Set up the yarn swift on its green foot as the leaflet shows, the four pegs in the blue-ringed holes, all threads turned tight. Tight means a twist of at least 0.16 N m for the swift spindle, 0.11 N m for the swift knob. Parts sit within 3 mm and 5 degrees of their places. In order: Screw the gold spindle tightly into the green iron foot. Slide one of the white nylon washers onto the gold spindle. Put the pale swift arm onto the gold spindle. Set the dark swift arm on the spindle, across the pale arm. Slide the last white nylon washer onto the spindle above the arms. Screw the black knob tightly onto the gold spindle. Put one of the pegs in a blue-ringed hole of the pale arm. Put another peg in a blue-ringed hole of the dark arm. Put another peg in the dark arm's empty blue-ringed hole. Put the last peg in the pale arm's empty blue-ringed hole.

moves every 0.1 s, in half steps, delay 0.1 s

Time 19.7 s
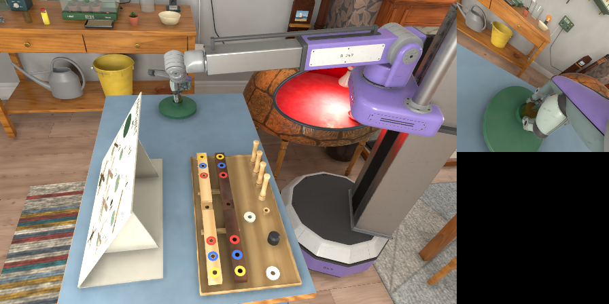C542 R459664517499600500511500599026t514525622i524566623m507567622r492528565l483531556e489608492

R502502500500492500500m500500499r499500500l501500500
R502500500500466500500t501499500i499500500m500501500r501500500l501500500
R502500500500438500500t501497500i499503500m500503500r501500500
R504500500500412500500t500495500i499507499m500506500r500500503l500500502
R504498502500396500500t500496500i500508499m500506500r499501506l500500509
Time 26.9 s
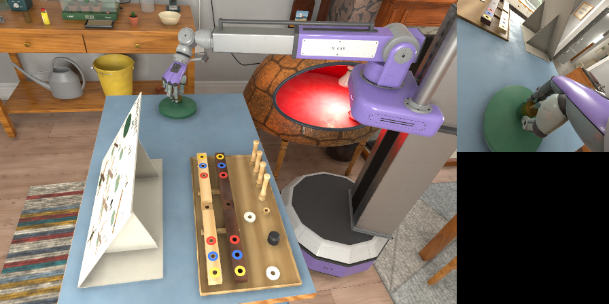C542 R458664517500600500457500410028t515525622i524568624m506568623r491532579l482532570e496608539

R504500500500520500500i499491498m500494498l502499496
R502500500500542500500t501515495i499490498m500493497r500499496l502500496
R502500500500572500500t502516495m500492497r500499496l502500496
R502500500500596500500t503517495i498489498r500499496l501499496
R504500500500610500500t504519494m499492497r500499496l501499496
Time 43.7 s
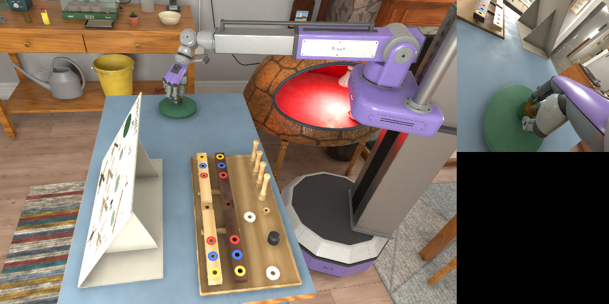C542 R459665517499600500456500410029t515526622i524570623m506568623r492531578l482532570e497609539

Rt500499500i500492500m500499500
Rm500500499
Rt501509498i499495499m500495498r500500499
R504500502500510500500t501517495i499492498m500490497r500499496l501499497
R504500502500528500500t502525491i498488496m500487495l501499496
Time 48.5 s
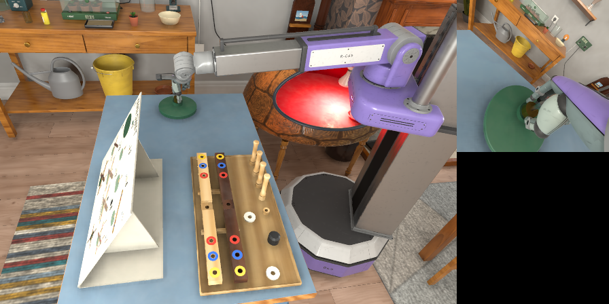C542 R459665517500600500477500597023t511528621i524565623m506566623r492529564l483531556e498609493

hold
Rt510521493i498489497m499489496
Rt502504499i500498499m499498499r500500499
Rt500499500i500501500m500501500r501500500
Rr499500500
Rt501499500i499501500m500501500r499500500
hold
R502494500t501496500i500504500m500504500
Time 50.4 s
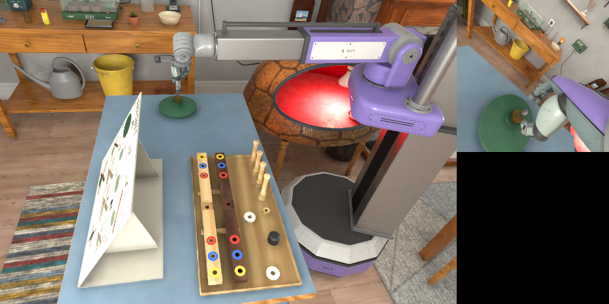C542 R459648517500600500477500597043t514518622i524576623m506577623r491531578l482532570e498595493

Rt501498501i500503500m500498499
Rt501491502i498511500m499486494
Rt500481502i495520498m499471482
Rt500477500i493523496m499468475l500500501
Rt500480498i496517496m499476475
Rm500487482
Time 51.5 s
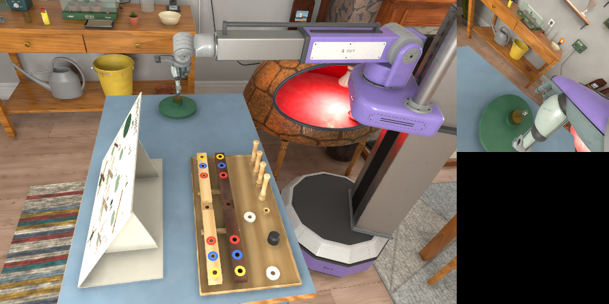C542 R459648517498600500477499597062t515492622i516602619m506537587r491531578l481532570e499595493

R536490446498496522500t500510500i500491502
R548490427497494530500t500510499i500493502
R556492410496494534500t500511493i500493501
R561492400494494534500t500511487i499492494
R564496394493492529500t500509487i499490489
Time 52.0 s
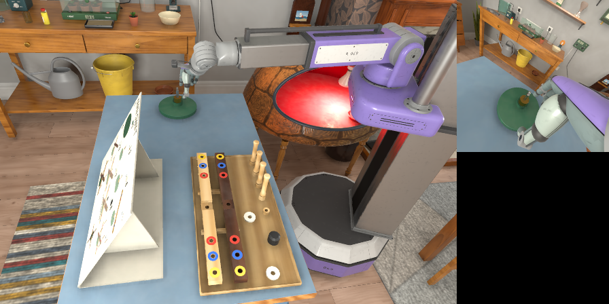C542 R469646497474597497474496596038t515510616i515589621m506536587r491531578l481532570e522596478

R564498396493492525500t501507491i501490484
R562500396492492519500t501506495i502491488
R560500396491492513500t501505497i501496493
R560500396491490507500t500501500i499500500
R558502396494490501500t500507498i501494498m500499498r500500498l501500499
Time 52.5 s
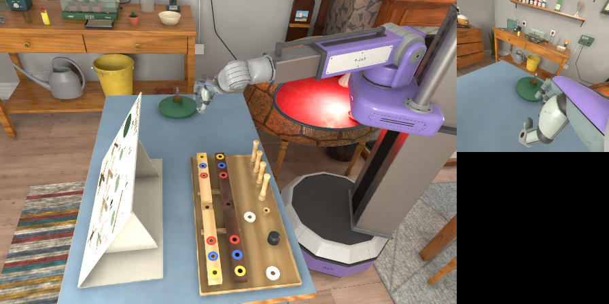C542 R483645471460591489468497595024t517519606i516578605m506536587r491531578l481532570e543599461

R558504396494492497500t500501500i500499500m499500500r500500499l501500501
R558504396494492497500t500506499i501494498m500499498r500500498l501500499
R558504396494490497500t500498500i500501500m500500501r500500501l500500501
R558506396494490497500i500501500
R558508396494492495500
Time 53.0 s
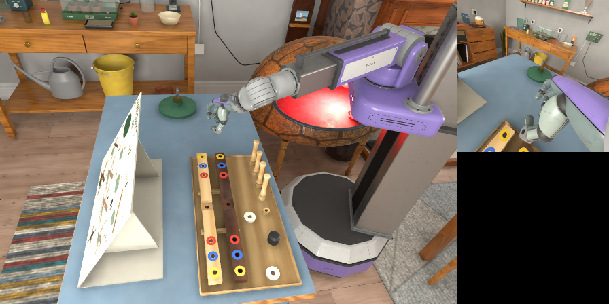C542 R496646444462591483461501592019t517521605i517575605m506536586r491531578l482532570e555599442

R558508394494492495500m500501501
R556510396497490494500r500500499
R556512396497490492500
R556514396501492488500
R556516396504492484500
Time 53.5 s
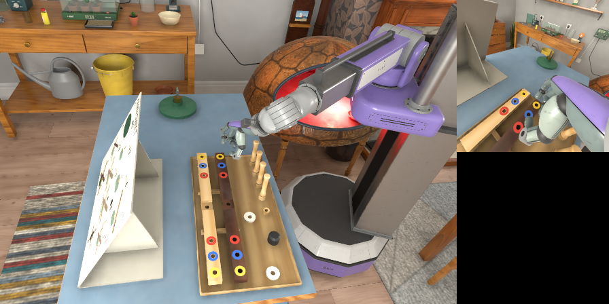C542 R510649417469592479454505589022t517520605i517576605m506536587r491531578l482532570e564600421

R554520395510492479500
R554522395515492475500
R551528399519492474500
R547536405521492472500
R539544422521492474500
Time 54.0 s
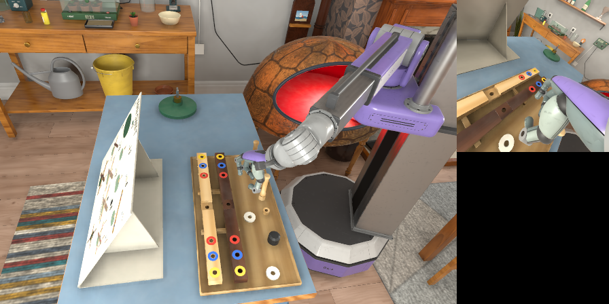C542 R523655392489599490450503586022t517520605i517576605m506536587r491531578l482532570e566603394

R529552441519494478500
R515548470513496487500
R508540487507498493500
R504524498
hold
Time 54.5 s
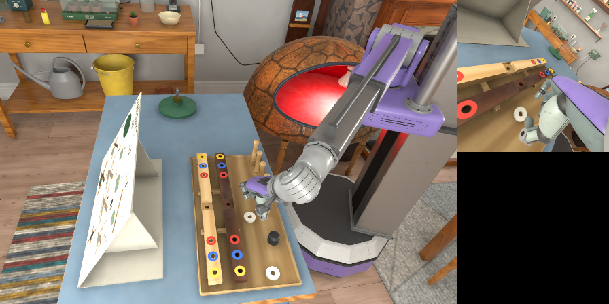C542 R527666384500600500447500585022t517520605i517576605m506536587r491531578l482532570e564612382

R502502502
hold
hold
R502516500
R502534500
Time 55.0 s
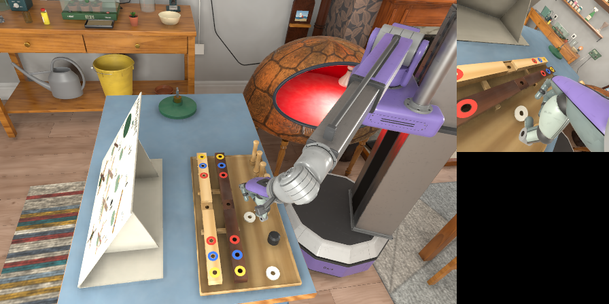C542 R527667384500600500447500585022t517520605i517576605m506536587r491531578l482532570e564613382

R502546500
R504546500
R504538500
R502528500
R502514502
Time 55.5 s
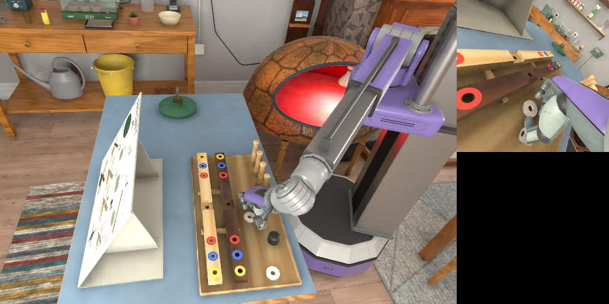C542 R527677384500600500447500585022t517520605i517576605m506536587r491531578l482532570e563621382

R502504502
hold
hold
R502502500
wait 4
Rt500503499i500497501
Rt500504499i500496501
Rt501504499
Rt501504499i501495500
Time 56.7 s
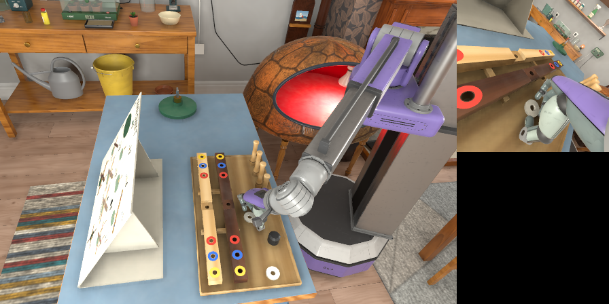C542 R527678384500600500447500585018t517523605i517575605m506536587r491531578l482532570e563622382

Ri501495500
Rt500503500i500495500
Ri500495500
R504500500t500501500i500495500
Rt500500499i500498499m500500499
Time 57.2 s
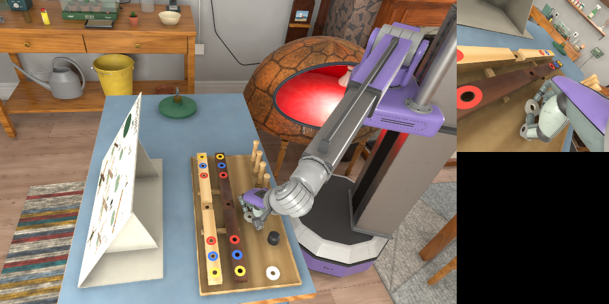C542 R527678384500600500447500585012t517526604i517570605m506536587r491531578l482532570e563622382

Rt500502498i501497498m500498496r500499496l501500497
R502502500l502499496
Rt501505499i501496499m500498496r500499496
Rt500504499m500498496r500499496l502499496
Rm500498496r500499496l501499496
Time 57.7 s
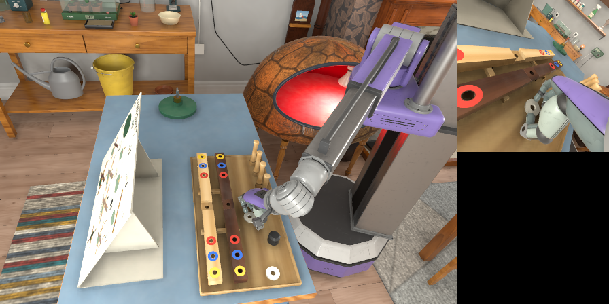C542 R527678384500600500447500585011t517526604i518568605m506534583r492530575l483531566e563622382

Ri500496499m500499496r500499496
R502498502m500499496r500499496l501500497
R502494500m500499496r500499496
R502486500
R500472502500498500500i501495499m500500497r500500496l500501499
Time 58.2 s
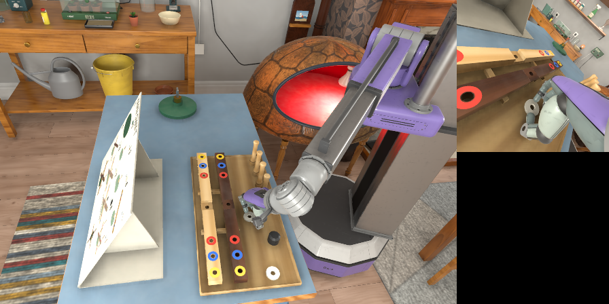C542 R527677384500600500447500585008t517527604i518568605m506532576r492529570l484530561e563621382

R495460509
R479450528500496500500
R460442548500492502500t500504499m500500498r500500497l501500500
R442444568500490502500
R433450577500490500500
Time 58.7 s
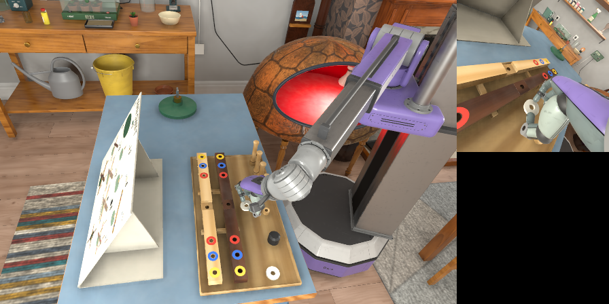C542 R521665390500600500444500583008t517527604i518567606m507532573r492529567l483531559e559610391

R428456583500490500500
R428462583500490500500
R430466585500492502500
R430468587500492502500
R430470591502490502500
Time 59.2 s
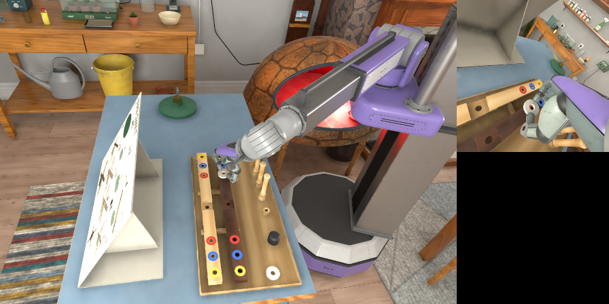C542 R503655411500600499437501578008t517527604i518567606m507532573r492529567l483531559e545601411

R432472591502490502500
R435474593500490502500
R437474596500490502500
R441476598500490500500
R442478602500490500500
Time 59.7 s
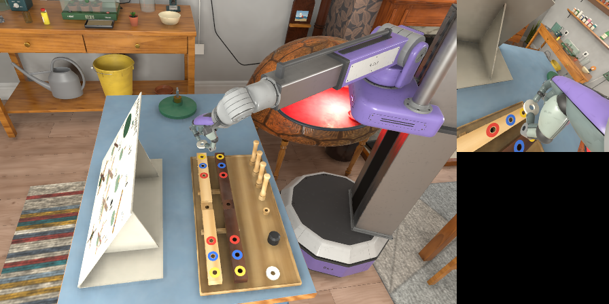C542 R486648434500600499431501572008t517527604i518567606m507532573r492529567l483531559e533595433

R448480605500490502500
R454482606502490502500
R458482608502490502500
R460484610500490502500
R464486611500490502500
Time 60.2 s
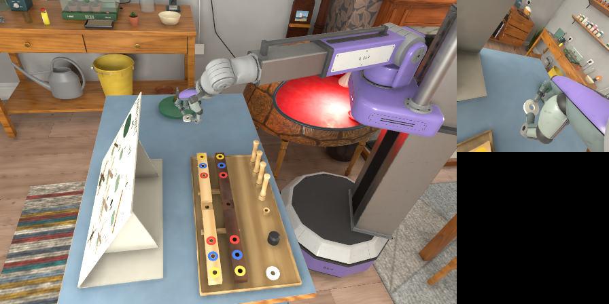C542 R474644461500600500424501565008t517527604i518567606m507532573r492529567l483531559e524591458

R468488611500490502500
R469490613502490502500
R471494616500490500500
R473498616500490500500
R475500614500492502500
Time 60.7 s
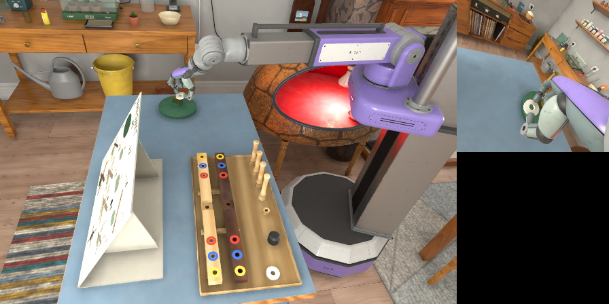C542 R465641489501600499419501558008t517527604i518567606m507532573r492529567l483531559e519589484

R476506610502492502500
R476514604502492500500
R478526588500492500500
R485534567500492502500
R492536539i501495497
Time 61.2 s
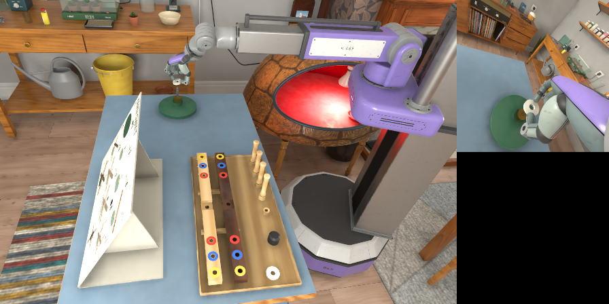C542 R459645514501600499415501552008t517527604i518567606m507532573r492529567l483531559e515593506

R500532516
R504520504
hold
R502500500500500500500
hold
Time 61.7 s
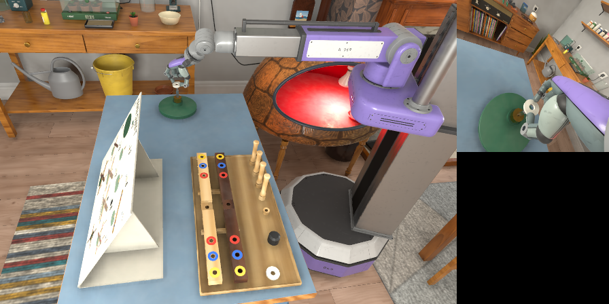C542 R459650518500600500414500551008t517527605i518567605m507532573r492529567l483531559e515597507

hold
R502502500498500504500
R504506500491500509500
R506512503487500513500
R506512503489500509500
R504512500
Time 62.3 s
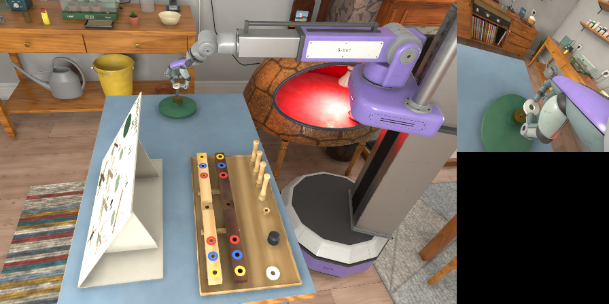C542 R459652518494600493414498551008t517527605i518567605m507532573r492529567l483531559e518599510

R502512500
R502512500
R502512500
R502512500
R504514500
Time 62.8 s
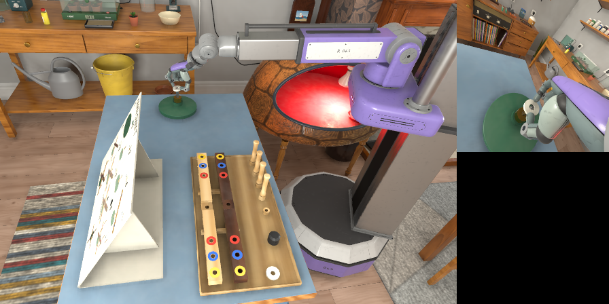C542 R459655517494600493414498551008t517527605i518567605m507532573r492529567l483531559e518602510

R504512502
R502512502
R502512500
R502512500
R502512500
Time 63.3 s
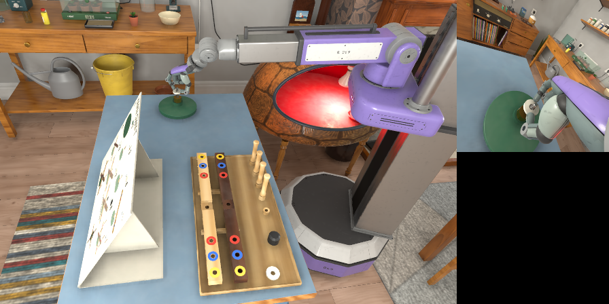C542 R459659517494600493414498551008t517527605i518567605m507532573r492529567l483531559e518605510

R502512500
R502512500
R502512500
R502512500
R502514500
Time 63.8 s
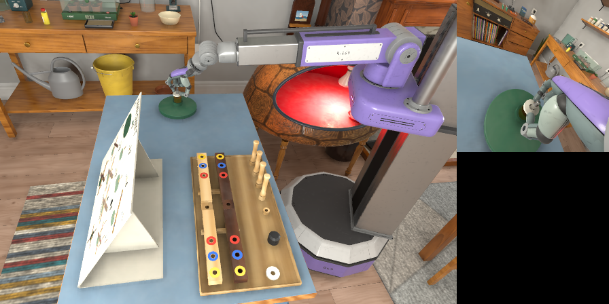C542 R459662517494600493414498551008t517527605i518567605m507532573r492529567l483531559e518607510

R502514500t501504499
R502512502
R502510502
hold
hold
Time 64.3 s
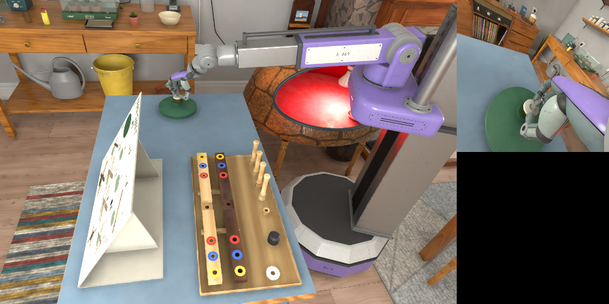C542 R459664518494600492414498551008t518527605i518567605m507532573r492529567l483531559e518610510

Ri500496499
Rt500501499i500498499r500500499l500500501
Rt500499500i500501500r500500499l501500500
Rr499500500l501500500
R502500500t500498500i500501500r499500500l501500500
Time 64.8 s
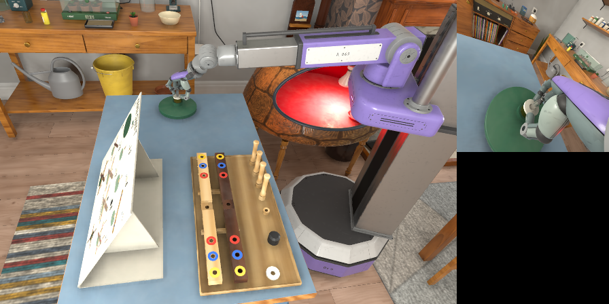C542 R459664518494600493414498551009t518526605i518567604m507532573r492529567l483531558e518610510

R502498500i500502500r500500499l500500501
R504486500t500497500i500503500r500500499
R504472502t499495501i499507501m500500503r500500502l500500502
R506454505t499495501i499507500m500502508r499502505l500500506
R505444507i499506501m500502510r499501506l500500505
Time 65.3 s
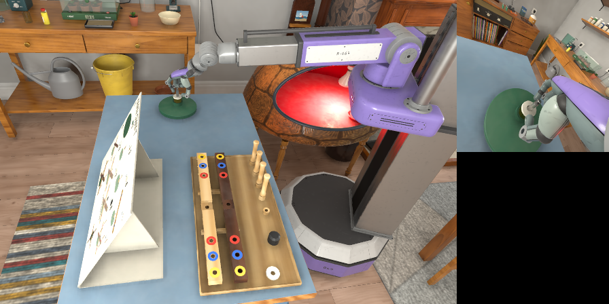C542 R459659518493600493414498551018t517521606i517574605m507533576r492529569l483530561e518605510

R506446505m500503509r499502505l500500506
R506456505m500502506r500501503l500502507
R504474502m500502504r500501503
Rr500501503l500502504
Rr500500502
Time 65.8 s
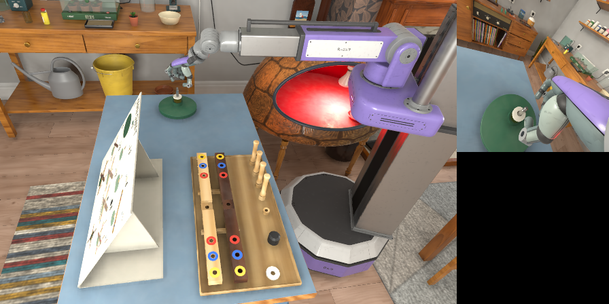C542 R460650518494600492414498551022t517519606i517577606m507536586r491531577l482532569e519598511

Rl500501502
hold
Ri499501501m500500501l500500501
Rt501495506i500507508m499505509
Rt502486513i502517514m498522528
Rt500477515i505523512m499552535
Rt497476510m501561526
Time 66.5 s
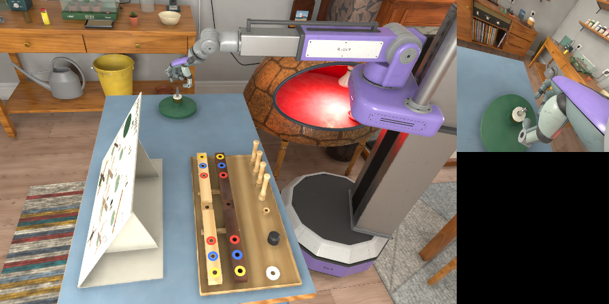C542 R460650518494600493414498551042t518511615i517589617m505548605r491531578l482532570e519598511

Rt499485504i505507501m502542511
Rt500492500i504504499m501524500
Rt500497500
Rt498498500
R505498491500498504500t498505500i500497501m500496500
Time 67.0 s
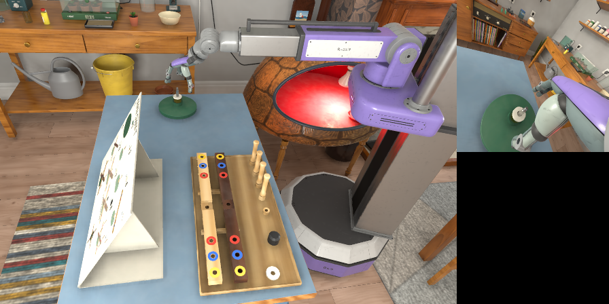C542 R460650518494600493414498551093t516490622i524603619m506604623r491531578l482532570e519598511

R511496473501496510500t499509500i500493502m500491500
R520494448500494518500t500512500i500491503m500488500
R529494423499490526500t500511500i500491502m500489500
R535494403499486530500t500511500i500492502m500489500
R538494392496484532500t500511500i500491501m500489500
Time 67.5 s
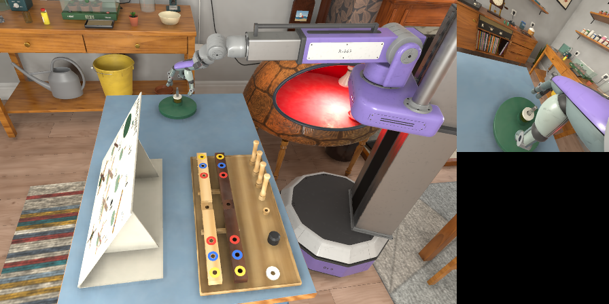C542 R463649506480598492412486546074t515503622i524593622m506591623r491531578l482532570e531601501

R539498384497484530500t500509500i500491501m500489500
R537500383495484526500t500507500i500490500m500489500
R537500383496484520500t500505500i500489500m500495500
R535500385495482511500t500505500i500495500m500496500
R535500385497482506500t500506500i500496500
